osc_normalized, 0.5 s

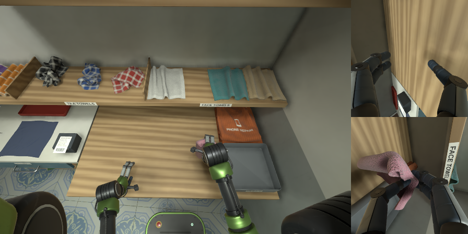R 481 -164 280, 84 -12 -54, 53 -8 84, 0, tips 0 -5 141, 12 10 146, -12 9 146. L 369 241 137, 80 -12 -58, -58 9 -81, 78, tips 0 49 145, 12 -47 146, -12 -47 146. Base. Head 0 54. Camera 104 0 1013, 58 0 -81, 0 -100 0

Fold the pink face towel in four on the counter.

[-0.054, -0.370, 0.211, -0.019, -0.079, 0.074, 1.00, 0.000, 0.000, 0.000, 0.000, 0.000, 0.000, 0.000, 0.000, 0.000, 0.000, 0.000, 0.000, 0.000, 0.000, 0.000, -0.25, 0.000, 0.000, 0.000, 0.000, 0.000, 0.000, 0.000, 0.000, 0.000, 0.000, 0.000, 0.000, 0.000, 0.000]
